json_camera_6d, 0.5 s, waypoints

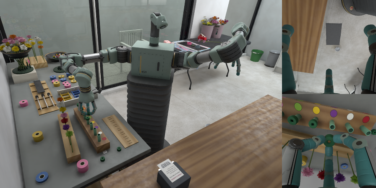R -316 109 1119, -5 86 51, 23 51 -83, 18, tips 0 -17 145, 16 9 146, -13 8 145. L 570 -167 1213, -4 86 51, -98 -14 15, 142, tips 0 82 147, 71 -41 147, -71 -41 147. Base. Camera 858, 4 -86 -51
{"right": {"position": [-0.316, 0.109, 1.119], "rotation": [0.971, -0.078, 0.226, 0.233, 0.511, -0.828], "gripper": 0.018, "thumb": [0.000, -0.017, 0.145], "index": [0.016, 0.009, 0.146], "middle": [-0.013, 0.008, 0.145]}, "left": {"position": [0.570, -0.167, 1.213], "rotation": [-0.202, 0.496, -0.845, -0.979, -0.139, 0.152], "gripper": 0.142, "thumb": [0.000, 0.082, 0.147], "index": [0.071, -0.041, 0.147], "middle": [-0.071, -0.041, 0.147]}, "base": [0.000, 0.000, 0.000]}

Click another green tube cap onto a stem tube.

{"right": {"position": [-0.305, 0.139, 1.131], "rotation": [0.971, -0.081, 0.223, 0.233, 0.506, -0.830], "gripper": 0.003, "thumb": [0.001, 0.004, 0.133], "index": [-0.015, -0.008, 0.123], "middle": [0.014, -0.006, 0.126]}, "left": {"position": [0.570, -0.167, 1.213], "rotation": [-0.202, 0.495, -0.845, -0.979, -0.138, 0.152], "gripper": 0.142, "thumb": [0.000, 0.082, 0.147], "index": [0.071, -0.041, 0.147], "middle": [-0.071, -0.041, 0.147]}, "base": [0.000, 0.000, 0.000]}
